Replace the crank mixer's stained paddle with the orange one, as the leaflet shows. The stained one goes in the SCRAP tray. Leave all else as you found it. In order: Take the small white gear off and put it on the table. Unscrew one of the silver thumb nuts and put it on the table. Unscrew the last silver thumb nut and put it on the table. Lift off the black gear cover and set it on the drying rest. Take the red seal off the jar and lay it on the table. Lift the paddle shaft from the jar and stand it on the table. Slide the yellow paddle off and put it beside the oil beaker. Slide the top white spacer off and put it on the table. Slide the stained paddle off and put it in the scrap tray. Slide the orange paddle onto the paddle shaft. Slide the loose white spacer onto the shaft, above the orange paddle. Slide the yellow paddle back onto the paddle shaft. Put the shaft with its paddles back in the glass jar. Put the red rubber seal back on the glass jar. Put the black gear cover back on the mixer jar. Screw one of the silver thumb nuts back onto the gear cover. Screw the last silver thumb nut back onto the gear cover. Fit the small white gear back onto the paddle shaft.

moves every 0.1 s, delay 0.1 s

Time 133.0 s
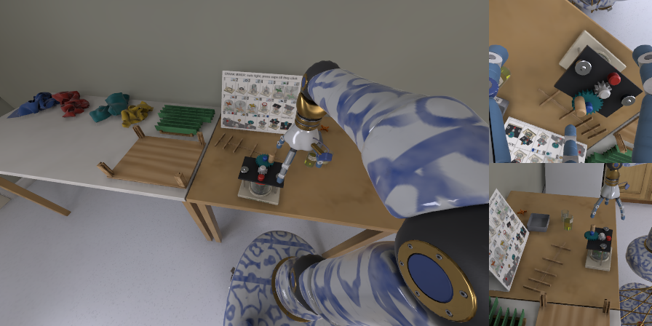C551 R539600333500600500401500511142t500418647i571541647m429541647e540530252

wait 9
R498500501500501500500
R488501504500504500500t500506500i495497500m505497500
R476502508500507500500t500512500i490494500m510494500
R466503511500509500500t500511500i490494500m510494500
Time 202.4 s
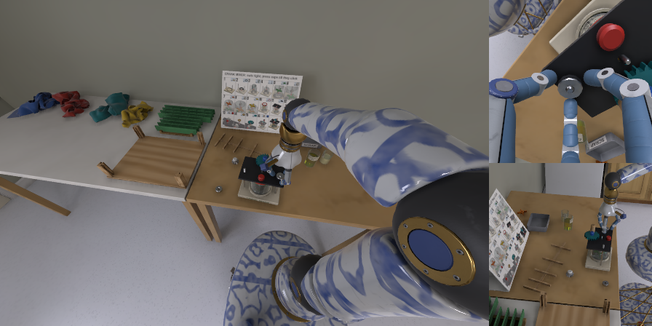C551 R532619333500600500510500600037t500473647i523513647m477513647e542530257

R500499500500554500500
R500500500500554500500
R500500500500554501500
R500500500500554501500
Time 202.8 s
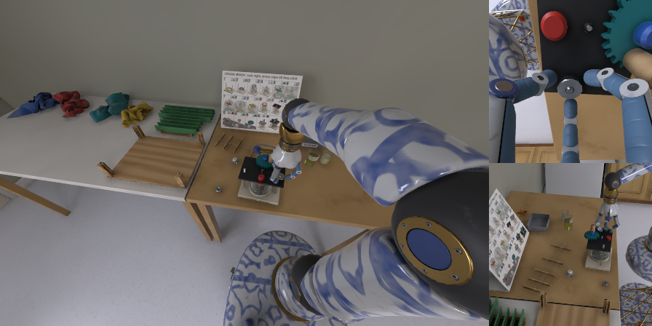C551 R532619333500600500578500562037t500473647i523513647m477513647e542530257

R500499500500554500500
R500500500500554500500
R500500500500554500500
R500500500500554500500
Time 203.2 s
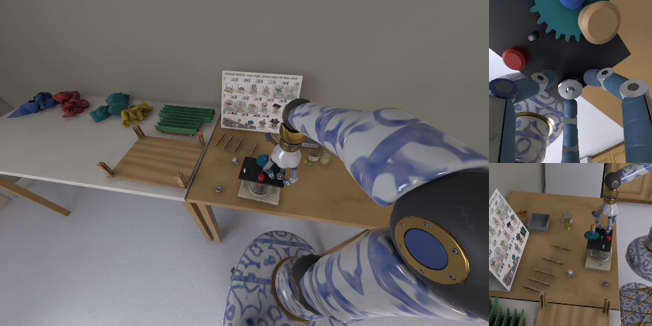C551 R532619333500600500599500487037t500473647i523513647m477513647e541530257

R500500500500554500500
R500500500500554500500
R500499500500551500500
R500499500500532500500
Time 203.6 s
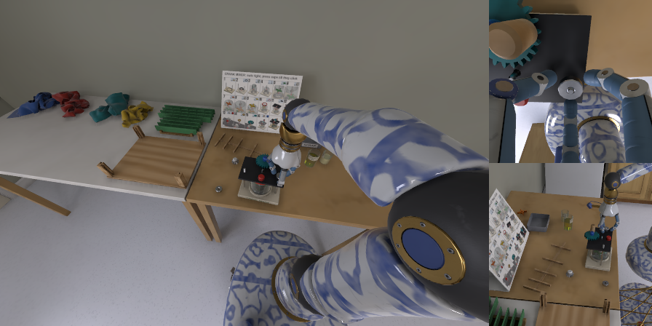C551 R532619333500600500560500420037t500473647i523513647m477513647e541530257

hold
R500500500500502500500
Rt500503500i497499500m502499500
Rt500505500i495498500m504498500
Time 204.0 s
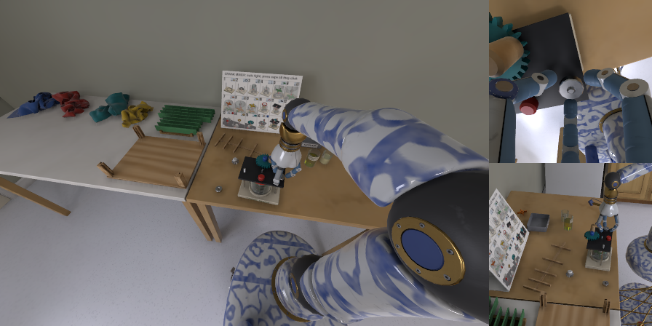C551 R532619333500600500551500414036t500474647i523513647m477513647e541530257

Rt500505500
Rt500505500i495497500m504497500
Rt500505500i496497500m504497500
Rt500501500i498498499m502499499
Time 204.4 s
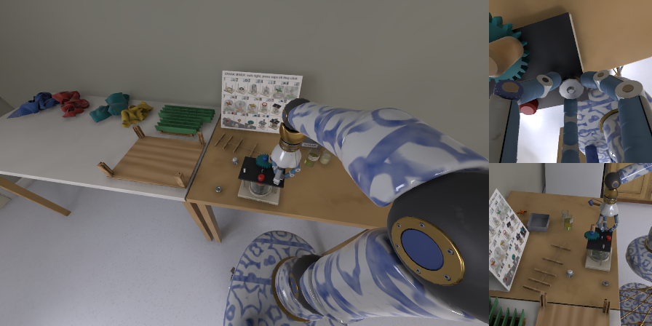C551 R532619333500600500552500414026t500480647i518511648m481511647e541530257

R500500500t500505497i491495495m509495496
Rt500511494i484491490m516491491
Rt500515492i479488487m520488488
Ri481489489m519489489
hold
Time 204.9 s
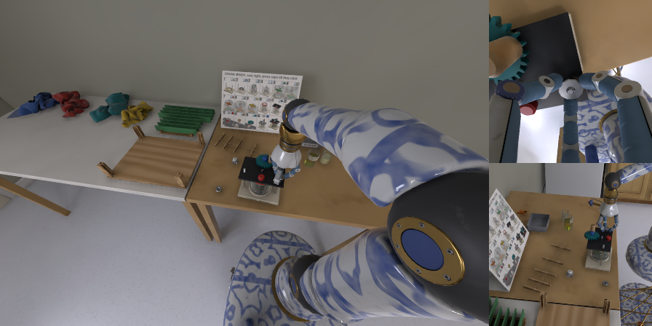C551 R532619333500600500552500414023t500482645i517510646m483511646e541530257

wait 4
R500498500
hold
hold
R500498500500477500500
R500498500500455500500
R500498500500447500500
R500498500500446500500
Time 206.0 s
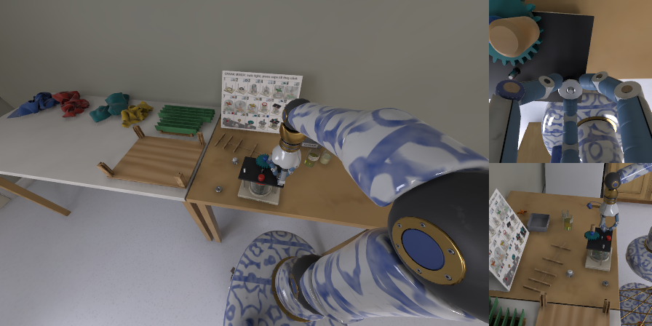C551 R532619333500600500587500452023t500481645i516511646m482510646e541530257

R500498500500445500500
R500498500501445500500i483487490
R500498500501446500500
R500498500500446500500
